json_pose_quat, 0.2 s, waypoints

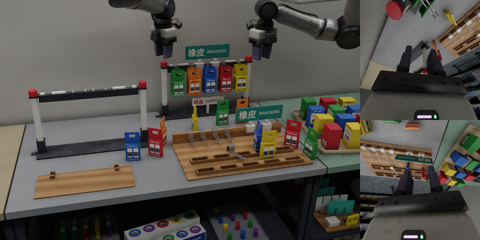R 322 -90 1158, 0 1 -100, 7 -100 -1, 36. L 518 230 1157, 1 -1 -100, -96 -29 -1, 36. Base. Camera -835 868 1583, 80 -42 -43, -46 -89 0
{"right": {"position": [0.322, -0.090, 1.158], "rotation": [0.003, -0.999, -0.037, -0.002], "gripper": 0.036}, "left": {"position": [0.518, 0.230, 1.157], "rotation": [0.000, 0.802, -0.598, 0.006], "gripper": 0.036}, "base": [0.000, 0.000, 0.000]}

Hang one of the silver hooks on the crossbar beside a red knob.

{"right": {"rotation": [0.002, -0.999, -0.036, -0.003]}, "left": {"position": [0.502, 0.229, 1.146], "rotation": [0.001, 0.804, -0.595, 0.004]}}
